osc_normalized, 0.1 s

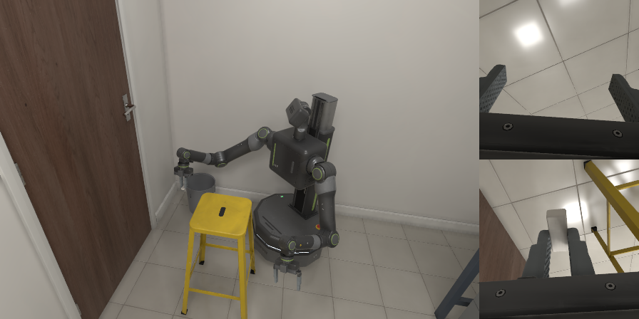R 622 -362 527, 16 22 -96, -60 80 8, 18. L 465 441 388, 19 37 -91, -36 89 29, 110. Camera 1212 1014 1660, -50 -68 -53, -82 57 4

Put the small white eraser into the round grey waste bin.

[-0.080, -0.110, -0.053, -0.015, 0.012, -0.006, 0.78, 0.000, 0.000, 0.000, 0.000, 0.000, 0.000, -1.00]
